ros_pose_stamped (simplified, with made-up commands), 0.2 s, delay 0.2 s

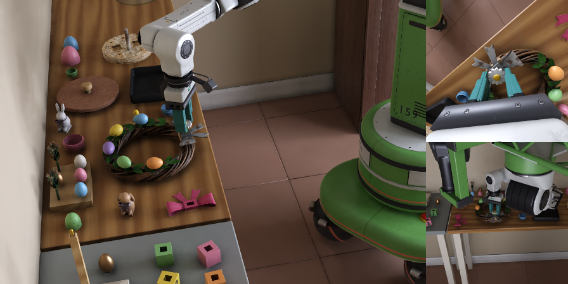R 777 -220 82, 0 0 -100, 90 45 0, 35. Base. Camera 1746 916 1117, -55 -59 -60, -69 72 -7
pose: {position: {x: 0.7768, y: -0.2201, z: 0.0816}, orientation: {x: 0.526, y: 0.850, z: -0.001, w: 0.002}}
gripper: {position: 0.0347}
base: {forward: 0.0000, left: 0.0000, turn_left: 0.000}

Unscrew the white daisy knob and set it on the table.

pose: {position: {x: 0.7761, y: -0.2185, z: 0.0793}, orientation: {x: 0.131, y: 0.991, z: 0.000, w: 0.003}}
gripper: {position: 0.0293}
